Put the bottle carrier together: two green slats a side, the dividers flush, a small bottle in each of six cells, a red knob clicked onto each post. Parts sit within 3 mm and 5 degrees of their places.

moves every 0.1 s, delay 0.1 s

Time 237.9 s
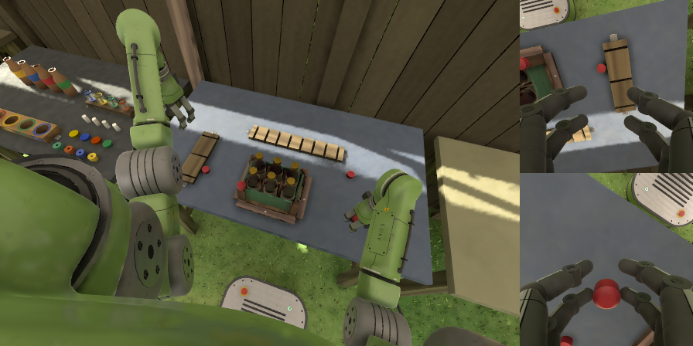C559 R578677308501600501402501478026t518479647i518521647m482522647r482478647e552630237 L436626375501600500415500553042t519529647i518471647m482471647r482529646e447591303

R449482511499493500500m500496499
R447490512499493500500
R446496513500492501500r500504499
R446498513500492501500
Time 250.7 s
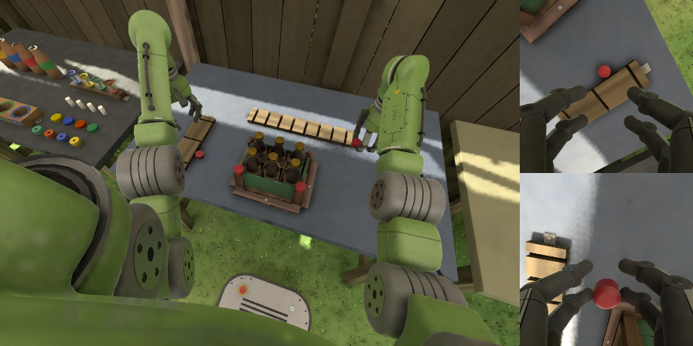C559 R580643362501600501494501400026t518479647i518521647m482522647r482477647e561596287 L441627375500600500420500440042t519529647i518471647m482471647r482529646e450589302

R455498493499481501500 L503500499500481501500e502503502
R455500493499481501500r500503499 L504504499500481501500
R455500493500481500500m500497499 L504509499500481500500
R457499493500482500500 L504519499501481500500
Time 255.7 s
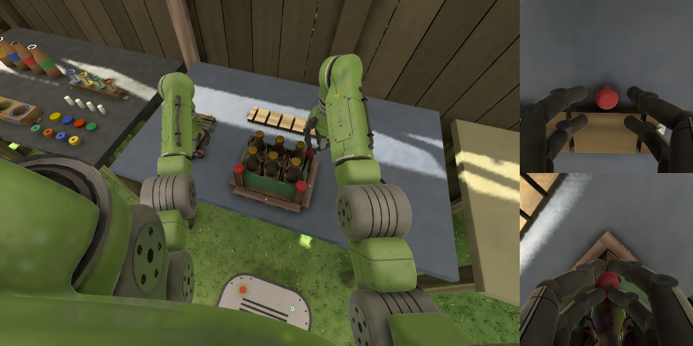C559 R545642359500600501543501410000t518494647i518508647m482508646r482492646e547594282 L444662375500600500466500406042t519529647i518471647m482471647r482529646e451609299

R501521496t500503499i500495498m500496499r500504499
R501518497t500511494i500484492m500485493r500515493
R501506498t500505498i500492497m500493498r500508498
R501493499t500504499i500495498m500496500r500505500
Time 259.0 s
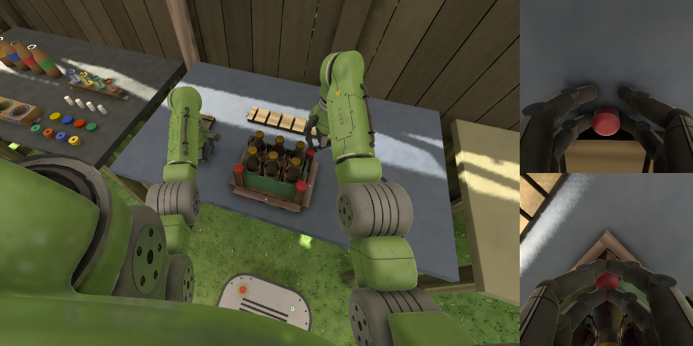C559 R545640358500600500543500410000t518494646i518507646m482506646r482494646e547592282 L447672374500600500466500406025t519520646i518480647m482477647r482523647e452614297

Lt500501500
R501496498t500500499i500499499m500499499r500501499 L500494499
R502490498t500489501i500510501m500510501r500490501 L500486499m500502499
R510485498t500477501i500522501m500521501r500478501 L501473499r500497499
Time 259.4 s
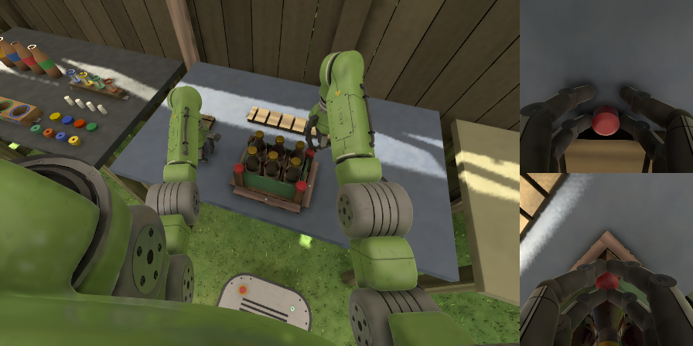C559 R545639358500600500543500410000t518493646i518507646m482507646r482493646e547591282 L447670374500600500466500406026t519521646i518479647m482477647r482522647e452613297

R524484498t500476501i500524501m500524501r500476501 L502458498500502500500m500503499
R537487498 L503448499500506500500m500503499
R545493498i500508500m500509500 L505445499500511500500r500497499
R540498498m500503500 L507453500500515500500
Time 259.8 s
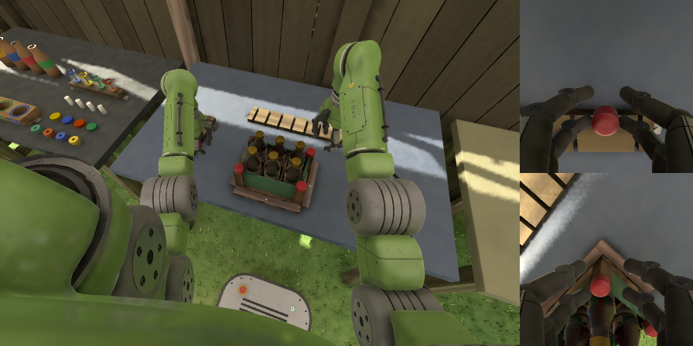C559 R556633358500600500543500410046t518469647i518530647m482530647r482470647e553588283 L447654374500600500461500408027t519521646i518479647m482477647r482522647e452604298

R529500499r500499500 L508466500500518500500m500504499
R515499499t500501500 L507482500499519500500
R506499499500500500500r500501500 L507492500499520500500
R501499498i500499500m500499500 L508497499500520500500
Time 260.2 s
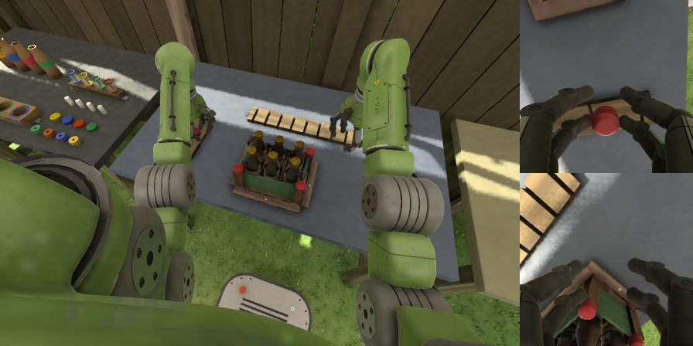C559 R566633358500600500543500410047t518468647i518531647m482531647r482469647e556587283 L450641374500600500439500421027t519521646i518479647m482477647r482522647e453599299

Rt500501500 L509499499500520500500m500505499r500496499
L509499499500520500500
L509499500500520500500
L508499500500520500500
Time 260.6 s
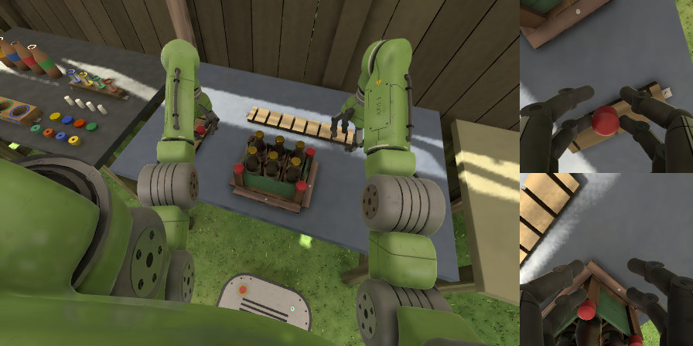C559 R566633358500600500543500410045t518469647i518531647m482530647r482469647e556587283 L454641374500600500419500441027t519521646i518479647m482478647r482522647e454600300

L508499500500519500500
L508499499500519500500m500505498
L508499499500520500500
L508499500501520500500m500506498r500496498e503499502
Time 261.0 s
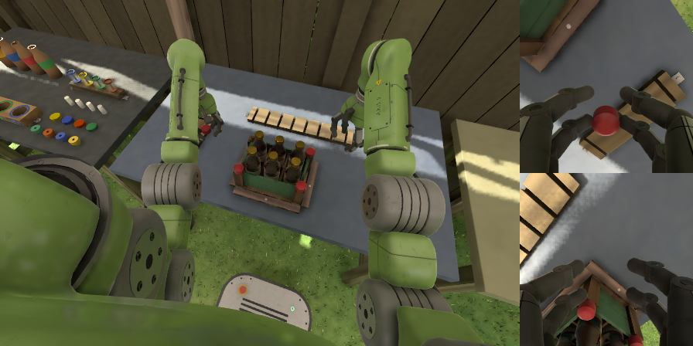C559 R566633358500600500543500410045t518469647i518531647m482530647r482469647e556587283 L456641375500600500407500463027t519521646i518479647m482478647r482522647e455601300

L509499500501520500500e503499502
L509500499500520500500r500495498e503500503
L509499499500520500500e503500503
L508499500500520500500r500495499e503498503
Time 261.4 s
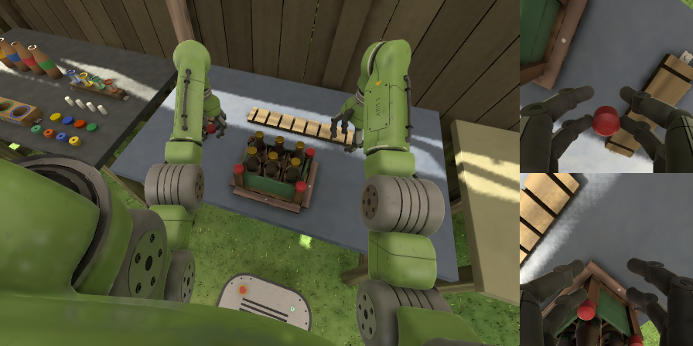C559 R566634358500600500543500410045t518469647i518531647m482530647r482469647e556587283 L460642375500600500400500495027t519521646i518479647m482478646r482522646e457601301

L508499500500520500500e503499503
L508499499500519500500m500506499e503501503
L508499499500519500500r500494499e503500503
L508499500500520500500e503498503
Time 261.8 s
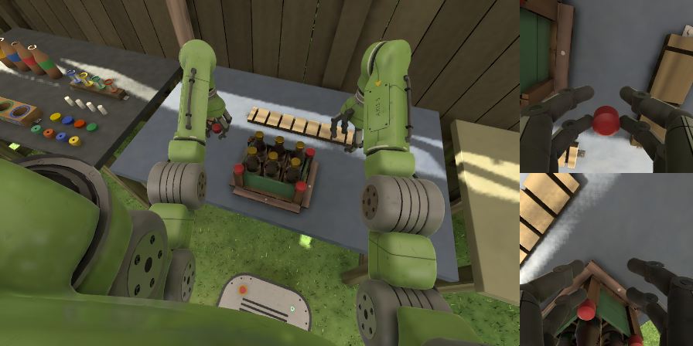C559 R566634358500600500543500410045t518469647i518531647m482530647r482469647e556587283 L463642375500600500403500523027t519521646i518479647m482479646r482522646e458601301

L509499500500520500500e503500502
L509499499500520500500e503500503
L508499499500520500500e503498502
L508498500501520500500e503498503
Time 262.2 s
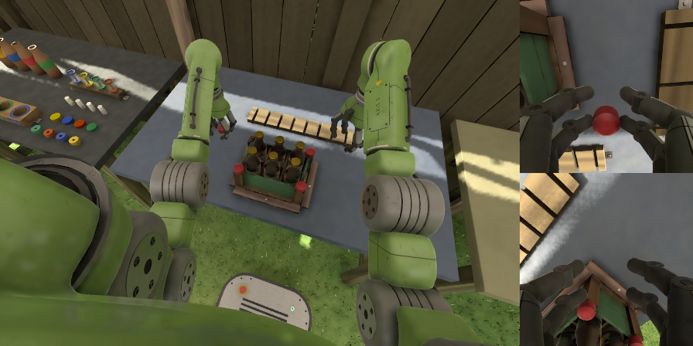C559 R566634358500600500543500410045t518469647i518531647m482530647r482469647e556587283 L467642375500600500413500550027t519521646i518479647m482479647r482522647e459600302

L508499500501520500500r500493499e503500503
Re500501502 L508500499500520500500e503498502
L508499499500520500500e503498503
L508499499500519500500r500493498e503501504
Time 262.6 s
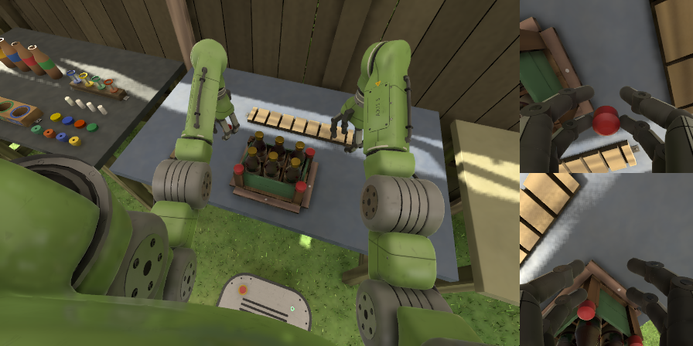C559 R566634358500600500543500410045t518469647i518531647m482530647r482469647e556588283 L470642376500600500431500573027t519521646i518479647m482478647r482522647e460600302

L509499500500519500500e503502504
L509499500500520500500e503500504
L508499500500520500500e503498503
L508499499500520500500e503499502
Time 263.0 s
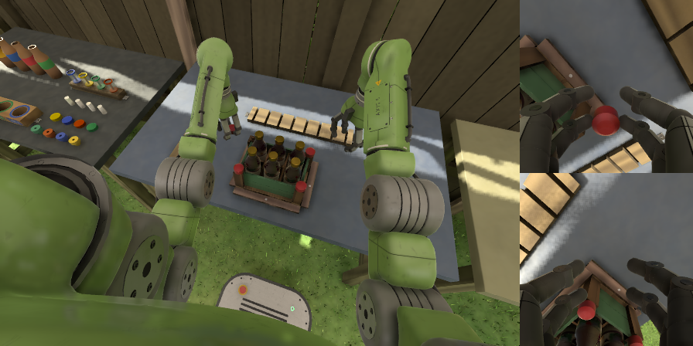C559 R566634358500600500543500410045t518469647i518531647m482530647r482469647e556587283 L474641376500600500454500589027t519521646i518479647m482478647r482521647e462600303

L508499499500520500500e503500503
L508499499500520499500
L508499500500520499500r500493497
R500499499 L508499500501520500500m500507498e504499503
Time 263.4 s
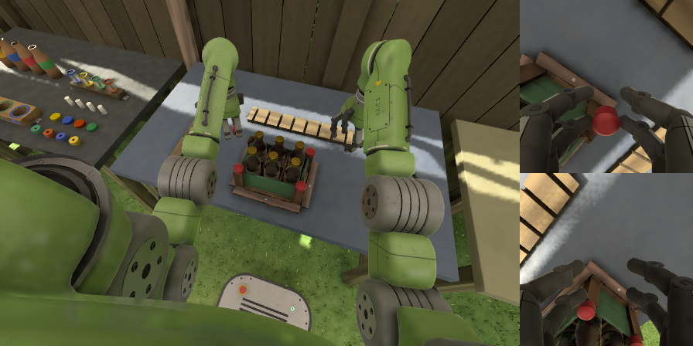C559 R566634358500600500543500410045t518469647i518531647m482530647r482469647e556588283 L477641376500600499481501598027t519521646i518479647m482478647r482521647e463600303

L508499500501520500500e504499503
L508499499500519500500
L508499499500519500500
Re500501502 L509499500500520500500e504498503
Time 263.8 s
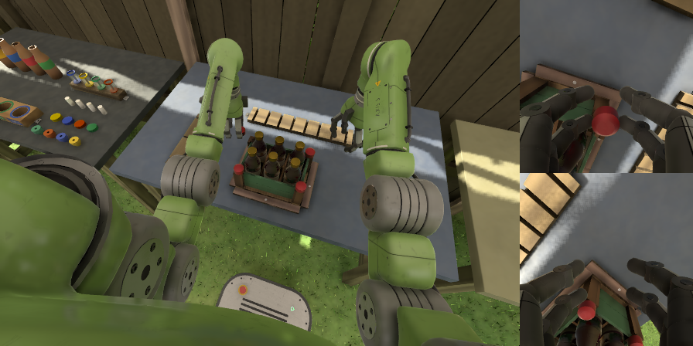C559 R566634358500600500543500410045t518469647i518531647m482530647r482469647e556588283 L480642377500600500509500600027t519521646i518479647m482478647r482521646e464600304

L509500500500520500500e504498503
L508499499500520500500e504500503
L508499499501520500500r500493499e504502503
L508498500501520500500m500508498e504501503
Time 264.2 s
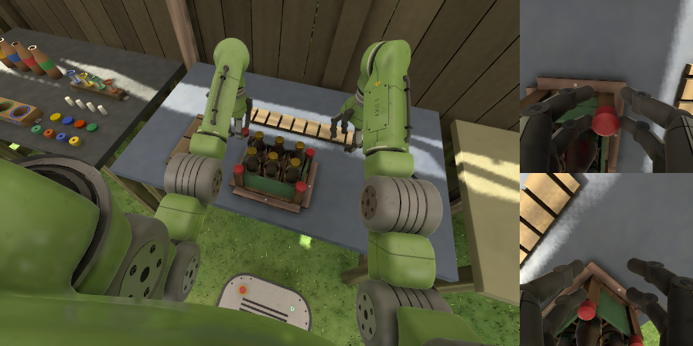C559 R566634358500600500543500410045t518469647i518531647m482530647r482469647e556588283 L483642377500600499538500593027t519521646i518479647m482478647r482521646e466600305

Re500499502 L508499500500520500500e504503505
L508499499500520500500r500493498
L508499500500520500500
L508499500500519500500
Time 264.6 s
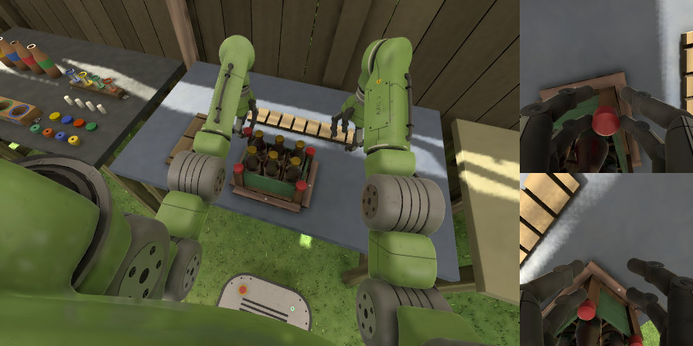C559 R566633358500600500543500410045t518469647i518531647m482530647r482469647e556587283 L487640377500600500562500578027t519521646i518479647m482478647r482522647e468600306

L508499499500519500500
L507499499500517499500
L505499499500513500500
L504499499500510500500
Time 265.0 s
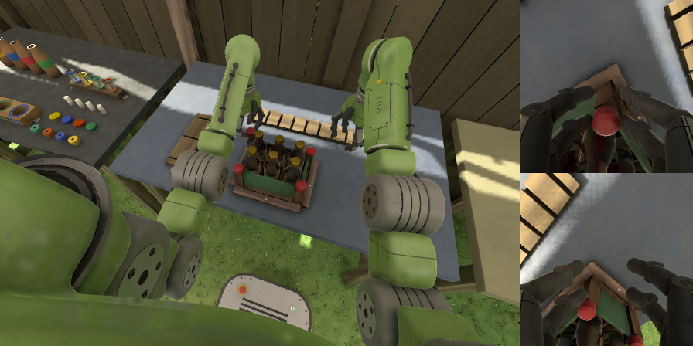C559 R566633358500600500543500410045t518469647i518531647m482530647r482469647e556587283 L490641377500600499580500560027t519521646i518479647m482478647r482522647e469601307

L504499499500510500500m500508497
L503500499500508500500
hold
hold
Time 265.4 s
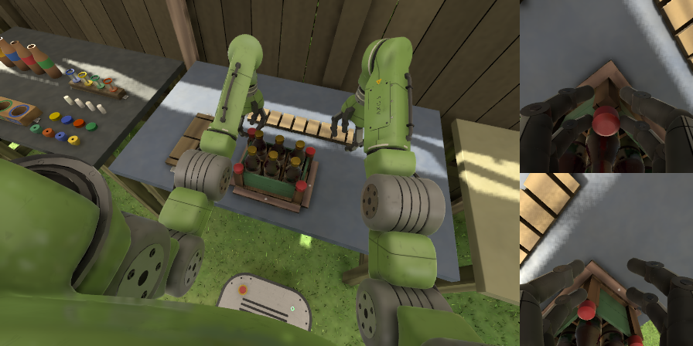C559 R566633358500600500543500410045t518469647i518531647m482530647r482469647e556587283 L491641377500600499587501550027t519521646i518479647m482479646r482522647e470601307

hold
L502499499500504500500
L503499499500507500500m500507498r500492497
L502499499501506500500
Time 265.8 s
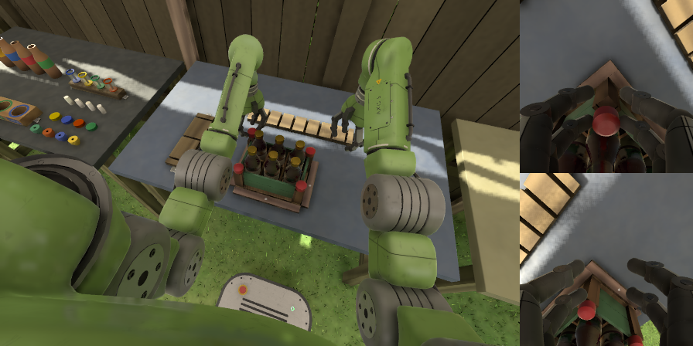C559 R566633358500600500543500410045t518469647i518531647m482530647r482469647e556587283 L492641378500600499589501546027t519521646i518479647m482479646r482522647e470601308

L501499499
hold
hold
L500502498r500492498
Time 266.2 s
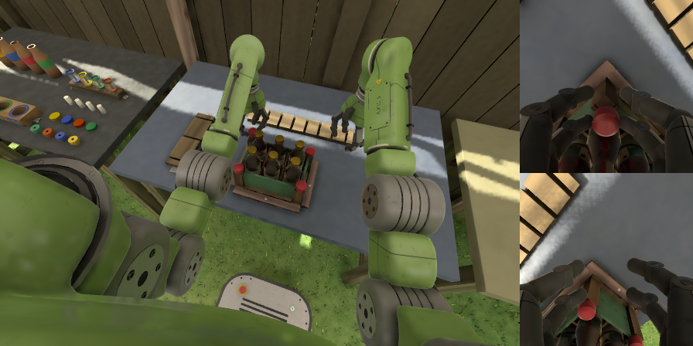C559 R566633358500600500543500410045t518469647i518531647m482530647r482469647e556587283 L492641378500600500590500543027t519521646i518479647m482479646r482522646e470602307

L500506497
L500508497m500507499
L500508498
L500508499
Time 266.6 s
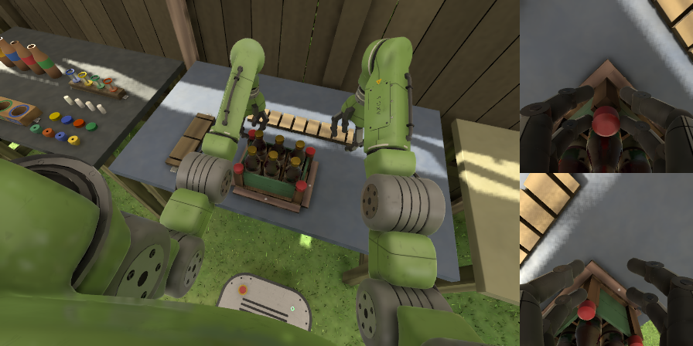C559 R566633358500600500543500410045t518469647i518531647m482530647r482469647e556587283 L492643377500600500590500543027t519521646i518479647m482478647r482521646e470604307

L500508499t500503500i500497500m500505498r500495498
L500504499t500506500i500494500m500501498r500499499
Lt500505500m500500498r500500499
Lm500500499r500501499
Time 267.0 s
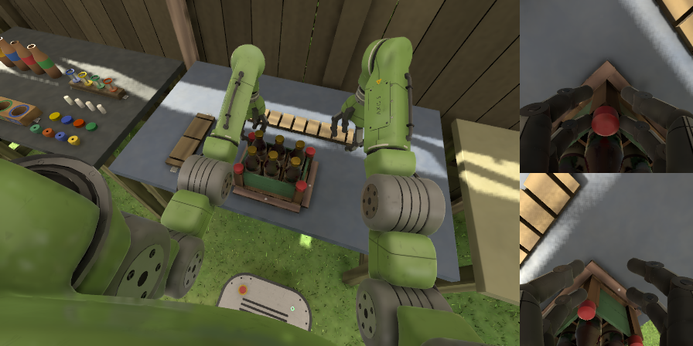C559 R566633358500600500543500410045t518469647i518531647m482530647r482469647e556587283 L492646377500600500590500543034t519525647i518475647m482477646r482522646e470605306

Lm500499500r500501500
L500500499m500499500r500502500
Lm500498500r500503500
Lm500497501r500503501
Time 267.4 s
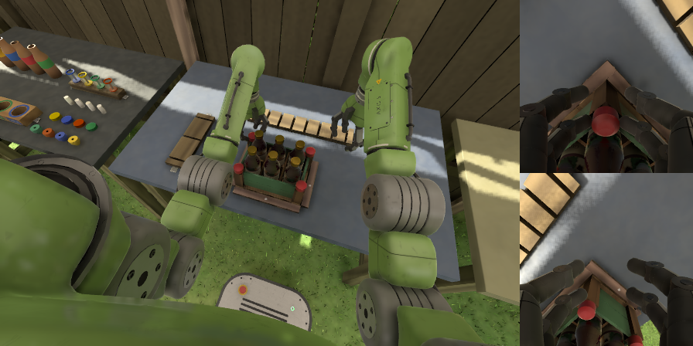C559 R566633358500600500543500410045t518469647i518531647m482530647r482469647e556587283 L492646377500600500590500543038t519527647i518473647m482476646r482523646e470606307

Lr500503501
hold
Lm500499500
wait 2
L500487498
L500477498t500497500i500503500m500503500r500497500
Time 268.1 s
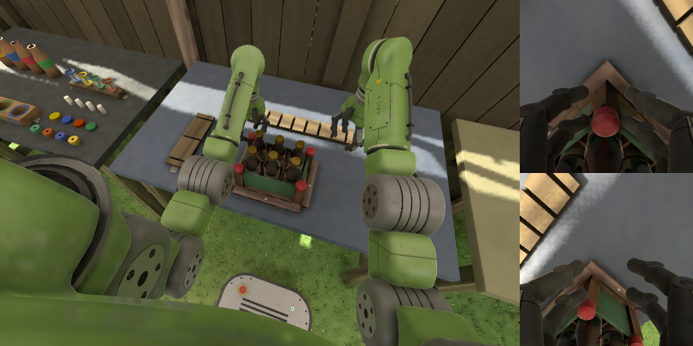C559 R566633358500600500543500410045t518469647i518531647m482530647r482469647e556587283 L492645377500600500590500543038t519527647i518473647m482473646r482527647e470605307

L500479499500500499500t500495500i500506500m500505500r500495500
L500490499
Lt500495500i500506500m500505500r500495500
L500499499t500495500i500506500m500505500r500495500
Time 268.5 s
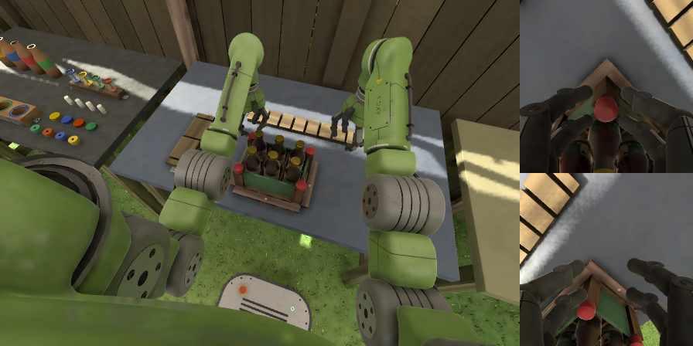C559 R566633358500600500543500410045t518469647i518531647m482530647r482469647e556587283 L492639377501600500590500543027t519522646i518479647m482478646r482522647e470601307

L500501499t500495500i500506500m500505500r500495500
Lt500495500i500506500m500505500r500495500
L500501498t500495500i500506500m500505500r500495500
Lt500495500i500506500m500505500r500495500
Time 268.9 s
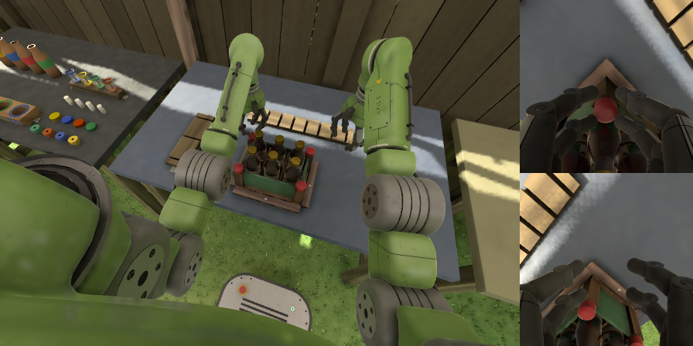C559 R566633358500600500543500410045t518469647i518531647m482530647r482469647e556587283 L492640377501600500590500543014t519515646i518485647m482484647r482516647e470601307

L500501499t500495500i500506500m500505500r500495500
L500501499t500495500i500506500m500505500r500495500
L500502499t500495500i500506500m500505500r500495500
L500504498t500495500i500506500m500505500r500495500
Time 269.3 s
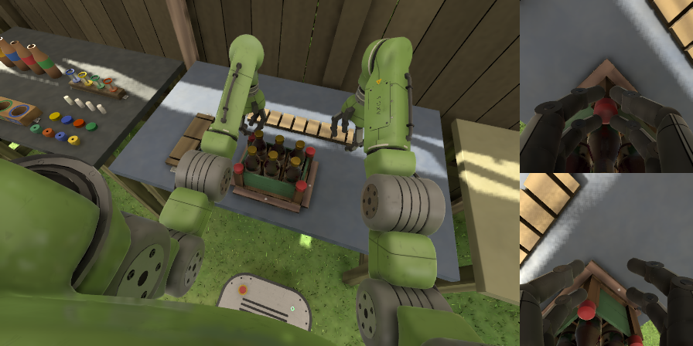C559 R566633358500600500543500410045t518469647i518531647m482530647r482469647e556587283 L492641377500600500590500543001t519509646i518492647m482489647r482511647e470602307

L500512497t500495500m500505500r500495500
L499519496m500505500r500495500
L499520496t500497498i500506497m500503499r500497499
L500518497t500496498i500508496m500505498r500494498
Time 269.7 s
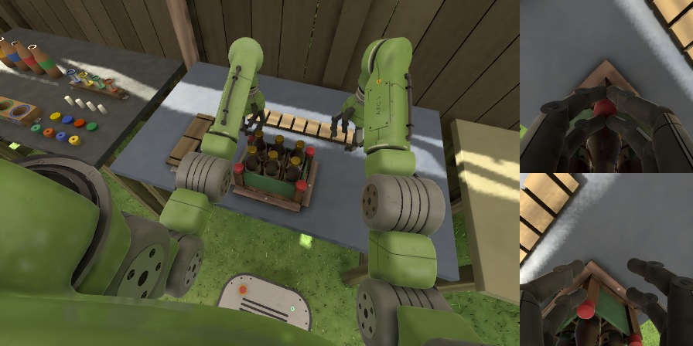C559 R566633358500600500543500410045t518469647i518531647m482530647r482469647e556587284 L492642379502600501590498543000t519506647i518494648m482493646r482508646e470603309

L500506498
L500493499
L500490499
L500491498m500504499
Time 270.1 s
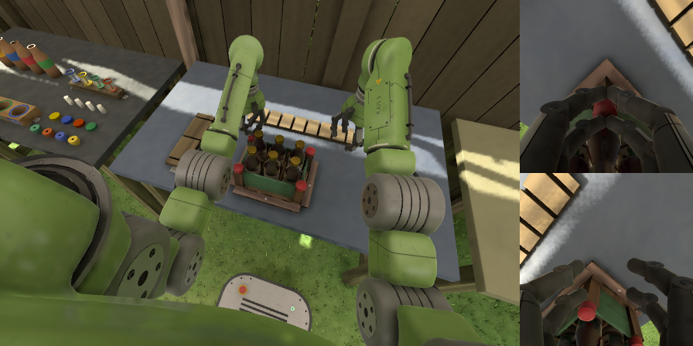C559 R566633358500600500543500410045t518469647i518531647m482530647r482469647e555587282 L492640377501600499590500543000t519507647i518495647m482493645r482506646e470601307

Li500506497
Lt500496498
hold
Lt500497498
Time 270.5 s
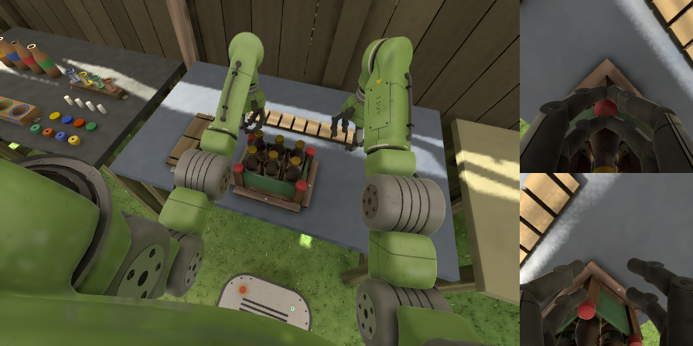C559 R566633358500600500543500410045t518469647i518531647m482530647r482469647e556587283 L492639377501600500590500543000t519507647i518494647m482493646r482506646e470601307

L500500500i500506497
L500500500
Li500505498
hold
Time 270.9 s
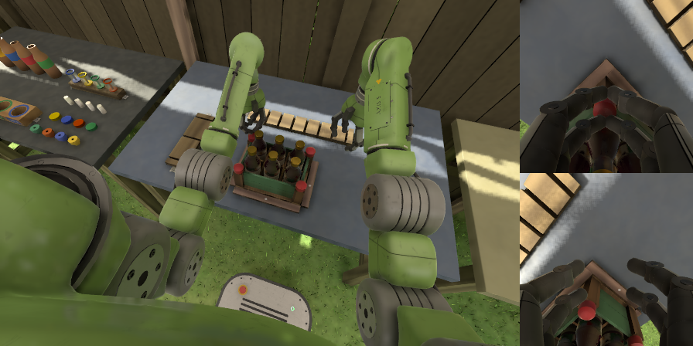C559 R566633358500600500543500410045t518469647i518531647m482530647r482469647e556587283 L492639378500600500590500543000t519507646i518495647m482493646r482506646e470601307

Lr500496499
hold
L500495499t500500499i500502498m500501499r500499499
L500488500t500510500i500490500m500491500r500509500
L502479507t500521501i500477501m500480501r500521501
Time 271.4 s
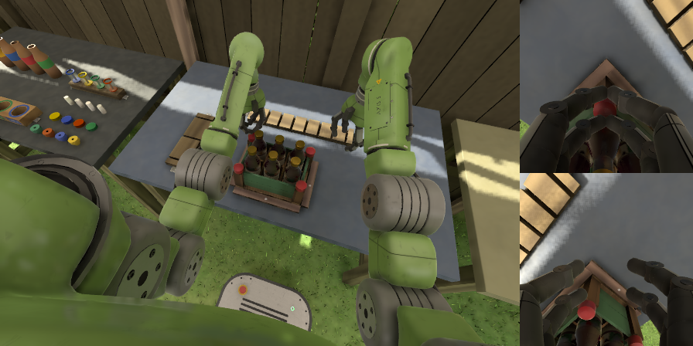C559 R566633358500600500543500410045t518469647i518531647m482530647r482469647e556587283 L492638378500600500590500543000t519508646i518494647m482493646r482507646e470599308

L505472520t500523501i500474501m500477501r500523501
L507469532t500516500i500481500
L509471539i500491499
L508476535t500501500
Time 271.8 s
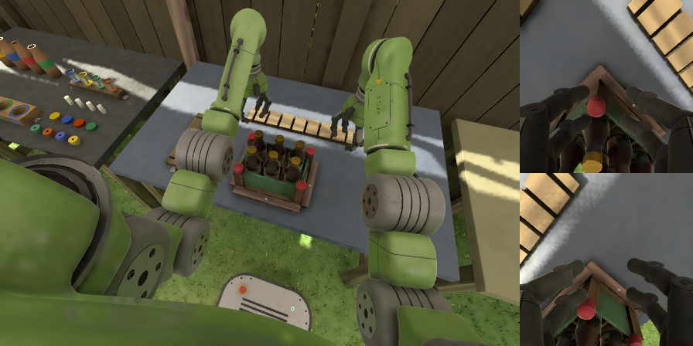C559 R566633358500600500543500410045t518469647i518531647m482530647r482469647e556587283 L494628388500600499590500543045t519531647i518470647m482471647r482528647e473587320

L506482525m500499500
L503490513501500500500t500499500
L501495504i500501500
hold
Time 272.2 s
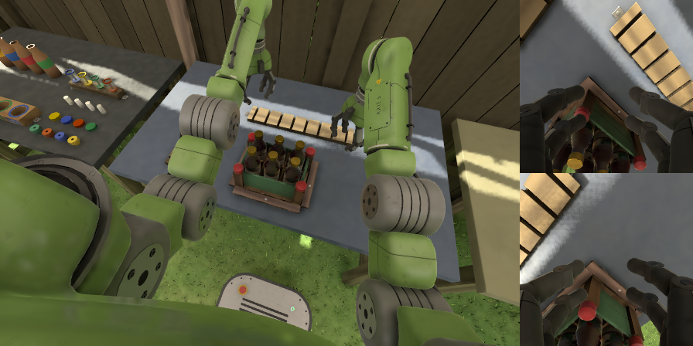C559 R566633357500600500543500410045t518469647i518531647m482530647r482469647e555587282 L497622397500600499590500543047t519531647i518469647m482469647r482530647e475581326

hold
hold
hold
hold
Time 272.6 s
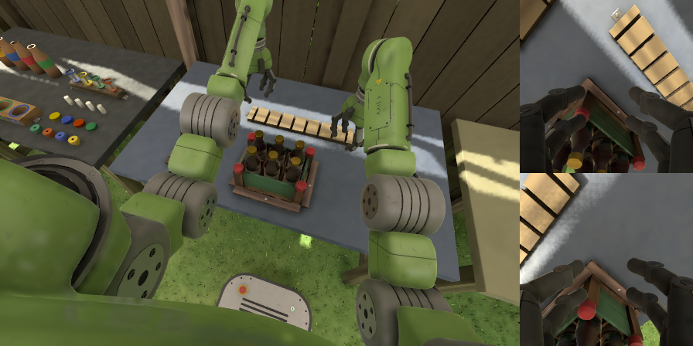C559 R566633358500600500543500410045t518469647i518531647m482530647r482469647e556587283 L497622397500600500590500543046t519531647i518469647m482469647r482530647e475581326

L499499497
hold
hold
hold
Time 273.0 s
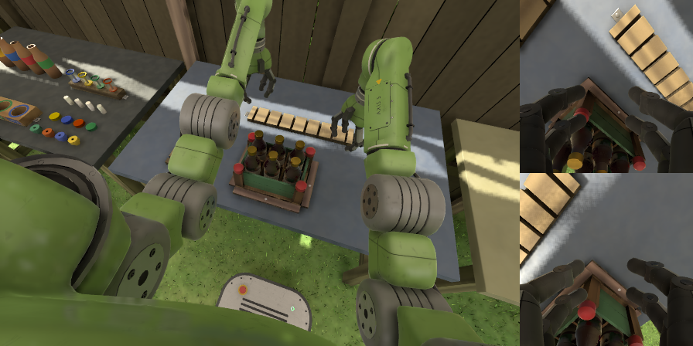C559 R566633358500600500543500410045t518469647i518531647m482530647r482469647e556587283 L497622397500600500590500543046t519531647i518469647m482469647r482530647e475581326

hold
hold
hold
hold
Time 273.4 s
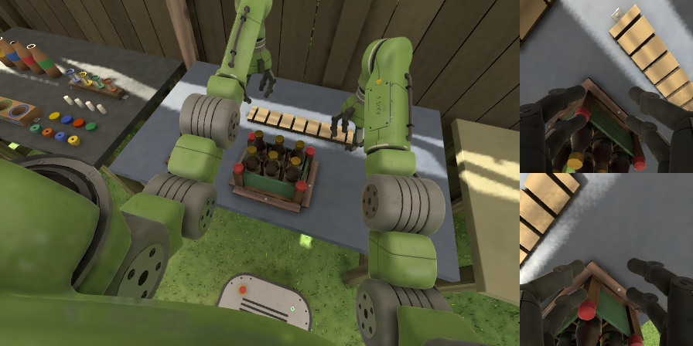C559 R566633358500600500543500410045t518469647i518531647m482530647r482469647e556587282 L497622397500600500590500543046t519531647i518469647m482469647r482530647e475581326

hold
hold
hold
hold
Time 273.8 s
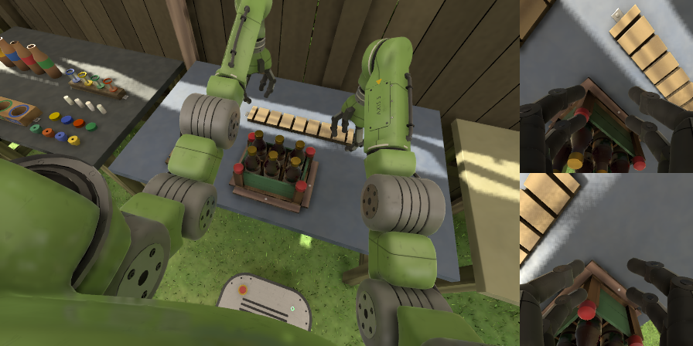C559 R566633358500600500543500410045t518469647i518531647m482530647r482469647e556587283 L497622397500600500590500543046t519531647i518469647m482469647r482530647e475581326

done
